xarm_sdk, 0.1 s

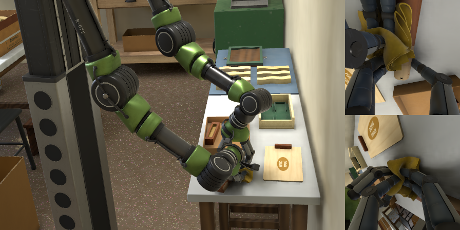R 475 -28 27, 8 69 -72, -13 -71 -70, 0, tips 0 -12 145, 12 3 145, -12 3 145. L 449 32 16, 1 0 -100, -98 17 -1, 29, tips 0 24 144, 12 -22 146, -12 -22 146. Base. Camera 741 -1304 826, -32 85 -42, 95 31 -7
right.set_servo_cartesian([475.4, -27.7, 27.4, -135.9, 1.8, -8.7])
right.set_gripper_position(0)
right.move_thumb(0.0, -11.6, 144.7)
right.move_index(11.5, 2.8, 145.5)
right.move_middle(-11.5, 2.8, 144.9)
left.set_servo_cartesian([449.5, 32.5, 15.6, -179.3, 0.2, -100.0])
left.set_gripper_position(194)
left.move_thumb(0.0, 24.1, 143.9)
left.move_index(11.5, -22.0, 145.8)
left.move_middle(-11.5, -21.6, 145.8)
base.move(0.0, 0.0, 0.0)

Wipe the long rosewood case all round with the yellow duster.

right.set_servo_cartesian([469.4, -52.8, 25.6, -135.8, 1.9, -8.7])
right.move_thumb(0.0, 17.2, 127.8)
right.move_index(11.5, -18.3, 132.9)
right.move_middle(-11.5, -17.3, 133.6)
left.set_servo_cartesian([448.7, 33.3, 12.2, -179.3, 0.1, -100.1])
left.set_gripper_position(94)
left.move_thumb(0.0, -4.4, 131.3)
left.move_index(11.5, 1.3, 137.0)
left.move_middle(-11.5, 1.1, 137.0)
